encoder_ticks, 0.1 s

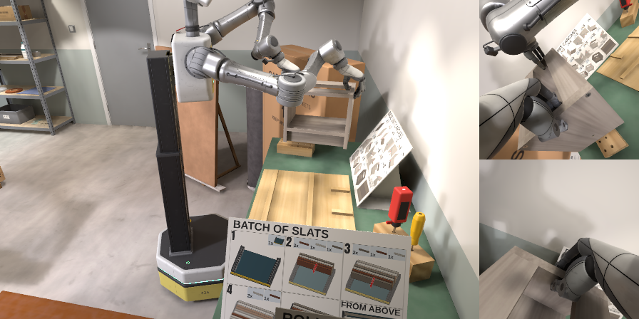R joints 63 52 -51 103 44 -88 89, 758 -236 1060, 9 19 -98, 88 -48 -1, 9, tips 16 36 134, 25 61 136, 6 61 135, -11 62 131. L joints 119 30 -105 128 57 -63 106, 506 -105 1061, 7 14 -99, -88 47 0, 9, tips 16 -36 134, 25 -61 135, 8 -62 135, -11 -62 131. Torso joints 862. Base. Camera 53 -1666 1509, 11 88 -45, 99 -14 -3
2760,2639,1469,3218,2554,1052,3057,9,16,36,134,25,61,136,6,61,135,-11,62,131,3397,2386,848,3510,2699,1329,3251,9,16,-36,134,25,-61,135,8,-62,135,-11,-62,131,862,0,0,2048

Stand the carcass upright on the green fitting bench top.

2761,2643,1472,3223,2558,1048,3058,0,20,85,105,19,30,118,5,46,127,-12,53,128,3402,2385,852,3510,2705,1327,3250,0,22,-85,104,20,-34,121,5,-46,127,-11,-53,127,863,1,8,2079
